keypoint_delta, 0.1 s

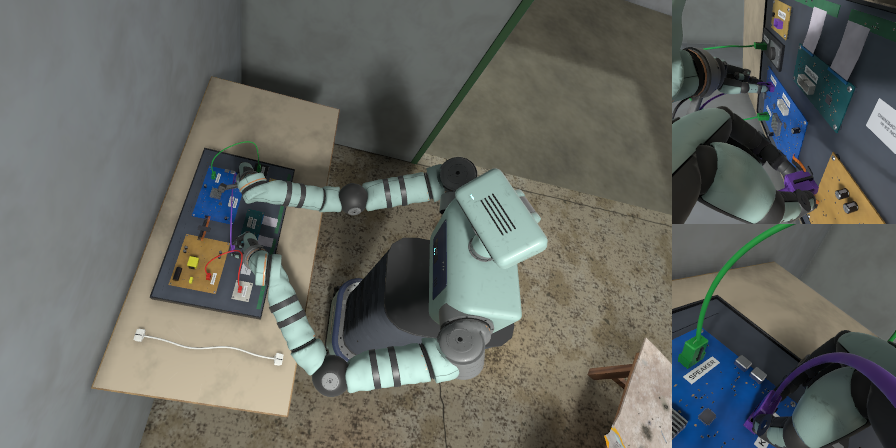R -79 1090 647, -27 96 10, 4 -9 100, 7, tips 14 25 104, 13 53 105, 5 38 53. L -64 1048 398, -62 78 3, -6 0 -100, 7, tips 14 -25 105, 13 -53 105, 6 -37 52. Base. Camera 1960, 19 88 43, 98 -21 0

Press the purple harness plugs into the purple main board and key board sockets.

R499504501503501506502502491t498515495i502487495m500500500 L500500500500499508500499493t500488497i502511497m500500500 B500500500
